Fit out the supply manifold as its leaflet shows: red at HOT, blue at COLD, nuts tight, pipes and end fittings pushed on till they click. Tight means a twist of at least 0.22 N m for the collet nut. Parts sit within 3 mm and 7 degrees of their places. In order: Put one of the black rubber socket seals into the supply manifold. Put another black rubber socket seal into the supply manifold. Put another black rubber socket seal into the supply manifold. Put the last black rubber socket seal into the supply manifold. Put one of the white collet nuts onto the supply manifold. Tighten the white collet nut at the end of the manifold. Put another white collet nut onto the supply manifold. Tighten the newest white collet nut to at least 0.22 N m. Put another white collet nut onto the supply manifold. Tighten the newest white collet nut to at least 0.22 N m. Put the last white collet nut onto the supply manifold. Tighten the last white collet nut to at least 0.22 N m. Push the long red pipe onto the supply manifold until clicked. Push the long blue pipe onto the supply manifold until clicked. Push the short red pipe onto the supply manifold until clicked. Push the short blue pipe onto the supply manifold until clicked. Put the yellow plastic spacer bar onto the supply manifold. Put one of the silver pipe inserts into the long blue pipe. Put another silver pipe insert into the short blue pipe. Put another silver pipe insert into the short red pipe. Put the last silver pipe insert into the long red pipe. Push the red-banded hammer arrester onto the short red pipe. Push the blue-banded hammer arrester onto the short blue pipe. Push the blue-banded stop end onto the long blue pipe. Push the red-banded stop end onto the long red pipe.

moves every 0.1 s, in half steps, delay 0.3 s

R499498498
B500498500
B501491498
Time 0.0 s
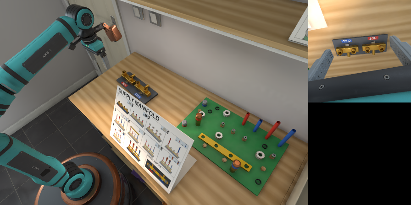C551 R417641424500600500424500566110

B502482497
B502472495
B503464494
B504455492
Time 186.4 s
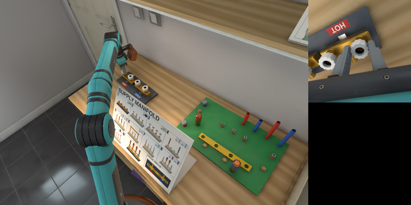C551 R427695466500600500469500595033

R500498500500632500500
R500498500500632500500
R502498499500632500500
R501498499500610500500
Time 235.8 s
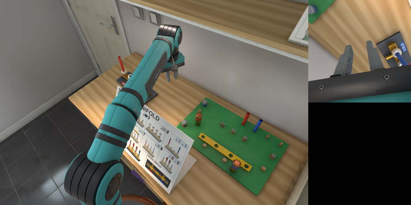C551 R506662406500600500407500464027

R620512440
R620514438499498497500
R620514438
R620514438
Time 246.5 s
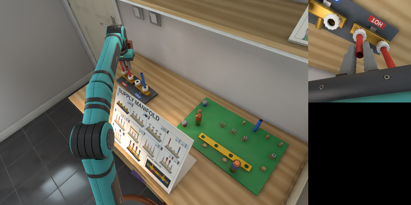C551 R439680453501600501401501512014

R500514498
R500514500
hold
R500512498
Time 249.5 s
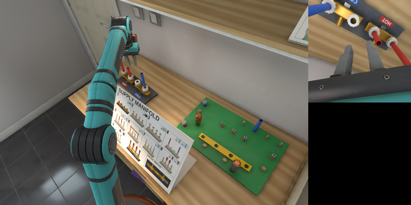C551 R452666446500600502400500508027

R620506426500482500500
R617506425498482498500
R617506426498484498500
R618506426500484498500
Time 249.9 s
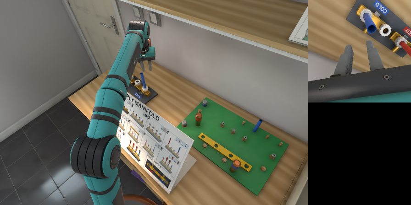C551 R473667433499600501400499499027

R618506424500484500500
R620508425500482500500
R618506426498484498500
R618506427498484498500
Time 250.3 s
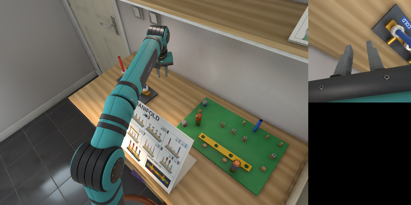C551 R494669420500600501401500489027

R619506426498484498500
R619508426500482500500
R620508425500482498500
R619508425501484498500
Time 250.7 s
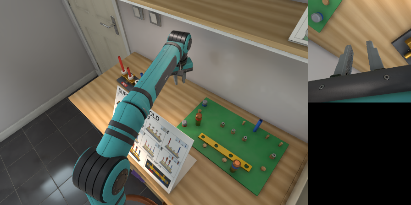C551 R515671407500600501402500479027

R617508426499484498500
R618508426498486499500
R618508427498486499500
R619508427498490499500
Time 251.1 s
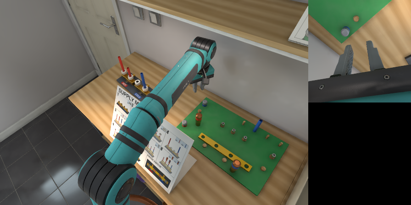C551 R536673395500600501405500469027

R617508426499492497500
R618508425
R617508424
R616510424
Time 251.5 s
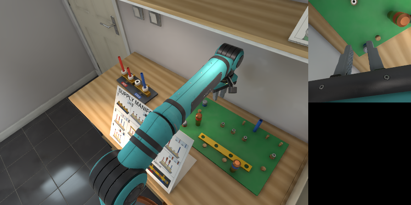C551 R557675382499600500408499461027

R614510423
R606510426
R598514431
R573514447
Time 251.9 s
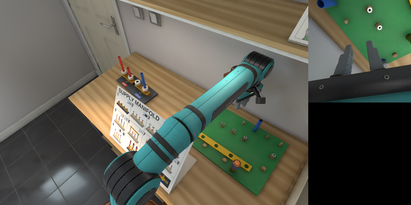C551 R578677369500600500408500460027

R548514464
R522508484
hold
R499498497500500500500
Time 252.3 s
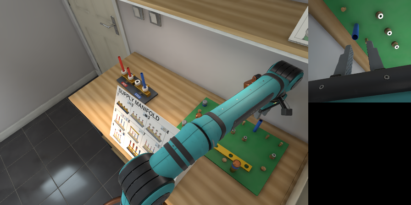C551 R595679357500600500408500460027

hold
hold
hold
hold
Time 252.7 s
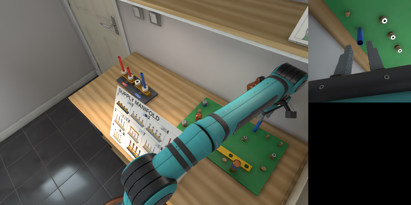C551 R597680356500600500408500460027

R497498503
hold
hold
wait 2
R496518498
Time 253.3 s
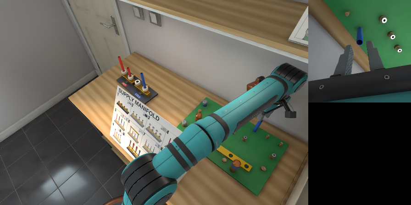C551 R597680356500600500408500460027

R496540498
R498556499
R498554499
R498538499
R498520499
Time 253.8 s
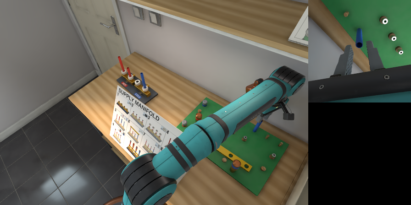C551 R596685356500600500408500460027

hold
hold
R498498499500500500493
hold
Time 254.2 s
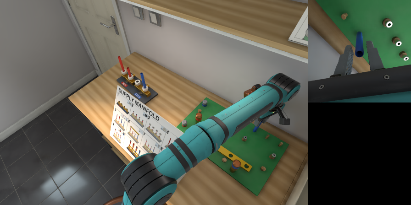C551 R596692356500600500408500460027

hold
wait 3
R498496499500500500488
hold
hold
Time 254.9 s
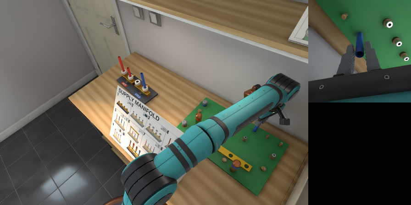C551 R597692356500600500408500460020

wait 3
R498472499
R497448501
R496424500
R489420504
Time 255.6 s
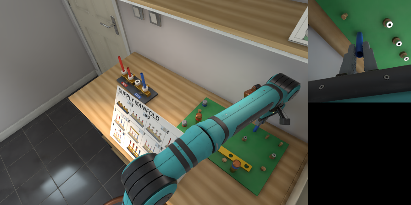C551 R597692356500600500408500460014

R470430519
R444444539
R415462559
R397470571
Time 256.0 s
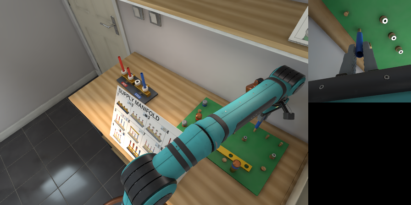C551 R596681357500600500408500460014

R390480578
R389484580
R387486579
R387488579
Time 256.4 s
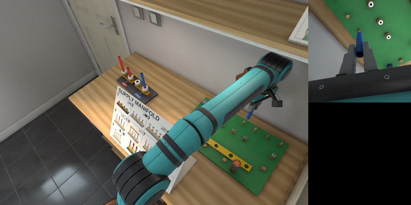C551 R584673365500600500408500460014

R387488579
R387488579
R387486579
R387488579
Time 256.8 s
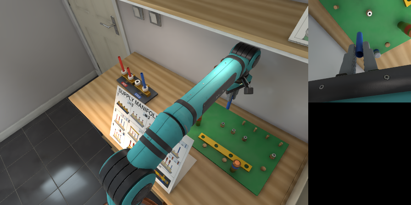C551 R564671380500600500408500460014

R389488580
R389488578
R390488578
R388488578
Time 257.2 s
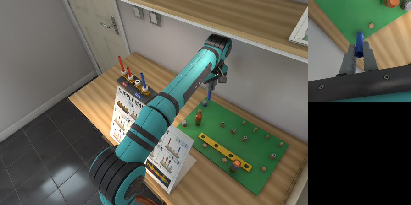C551 R544669394500600500408500460014

R387488575
R384488572
R381490568
R380490565502498501500
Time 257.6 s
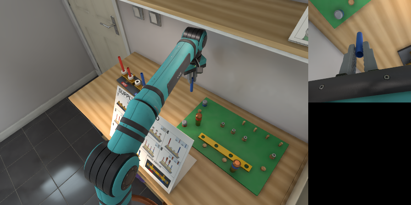C551 R525668409500600500408500460014

R378494560
R376494555
R373496549500498500500
R371496543
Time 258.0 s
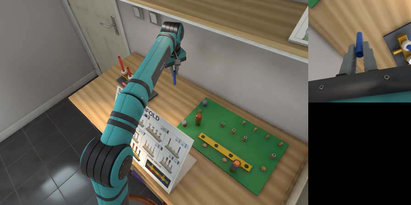C551 R504666422500600500408500460014

R368500540
R368500534
R374504531
R386506527
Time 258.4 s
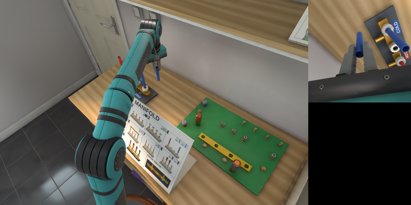C551 R481666431501600500409501459014

R414512520
R443512514
R472508505
hold
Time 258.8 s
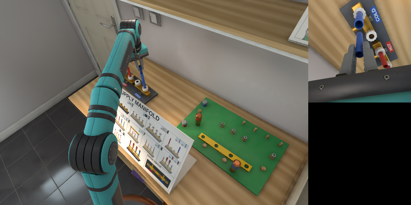C551 R459667438501600500409501459014

R496498498502498501500
R499496497
hold
R502498496
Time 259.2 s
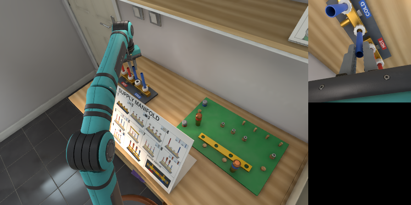C551 R451669440500600500409500459014

R502508496
R502518496
R500522496
R499518497
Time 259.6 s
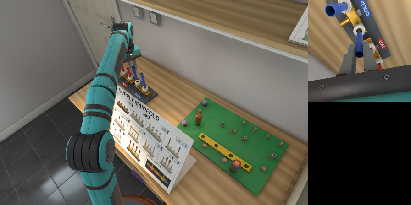C551 R451669440500600500409500458014

hold
hold
hold
hold
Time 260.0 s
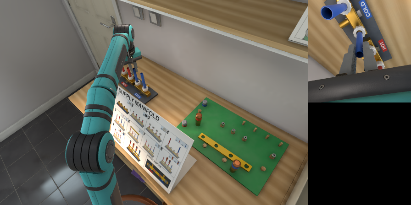C551 R451673440500600500409500458014

hold
hold
R503496495
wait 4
R499500497
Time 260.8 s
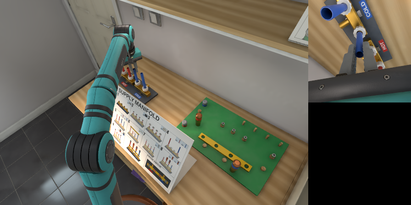C551 R451673440500600500409500458014

R499502497
R499508497
R499512497
R499520497
R501524498
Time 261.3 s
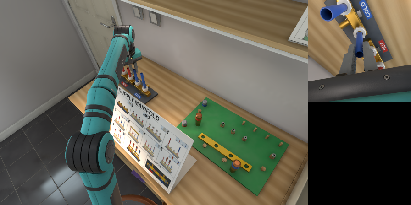C551 R451674440500600500409500458014

R501530498
R501530498
R499526497
R499516497
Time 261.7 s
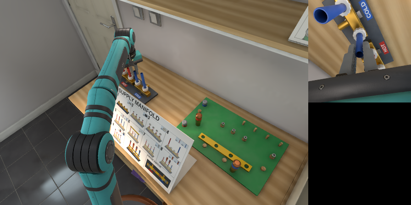C551 R451679440500600500409500458014

R499512497
R501516498
hold
hold
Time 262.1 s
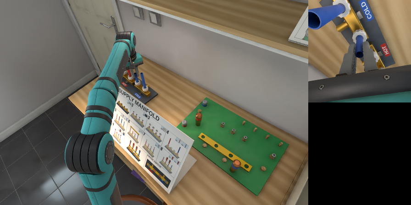C551 R451681440500600501409501458014

hold
R501502498
R499496497
R499494497
hold
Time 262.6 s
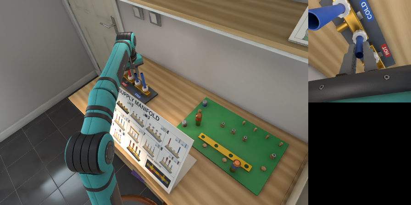C551 R451682440500600500409500458014

hold
R499494497500500500513
hold
hold
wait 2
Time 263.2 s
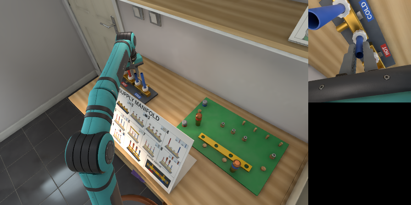C551 R451682440500600500409500458022

hold
R501474498
R502448496500502500500
R503420495
R504408491500506500515
R514414480500510500500
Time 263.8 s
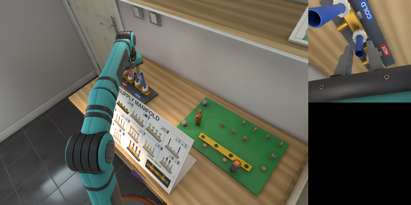C551 R451680440500600500409500458027

R527430464500516500500
R547452442500526500500
R560468425500538500500
R572486411500554500500
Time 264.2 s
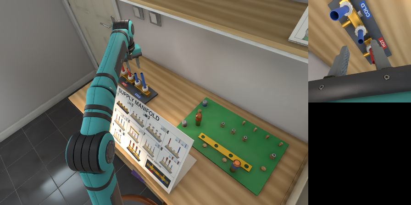C551 R453665438500600500408500462042

R577500403498566499500
R578510401496574499500
R578516402494578500500
R577518401494580500500
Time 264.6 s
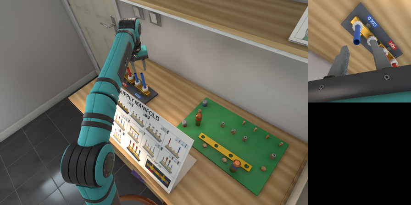C551 R466661423500600500400500492042

R576520403494580501500
R576518403494578502500
R576520404494578502500
R579520405495578503500
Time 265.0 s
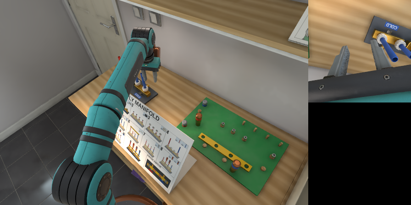C551 R478664408498600497406499534042

R579520405497578502500
R579520409497578503500
R580518410497578503500
R583520412496578502500
